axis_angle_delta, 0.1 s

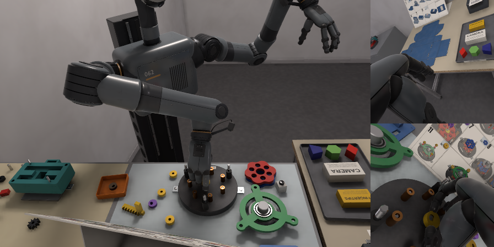R 470 -95 36, 0 -7 -100, 71 -70 5, 11, tips 18 27 108, 26 64 109, 6 45 63, -14 43 56. L 370 504 280, 0 0 -100, -100 0 0, 96, tips 17 13 122, 29 -106 123, 6 -107 125, -18 -107 121. Base. Camera 935 -372 663, -72 37 -58, 53 84 -12

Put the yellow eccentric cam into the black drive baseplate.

right position: -0.1 0.0 -0.7; rotation: 0.01 0.01 1.00 1.9; gripper: 0.0; thumb: 0.1 0.7 -0.2; index: -0.1 -0.7 -0.3; middle: 0.0 0.0 0.0; ring: 0.0 0.0 0.0
left position: 0.0 0.0 0.0
base: 0.0 0.0 0.0
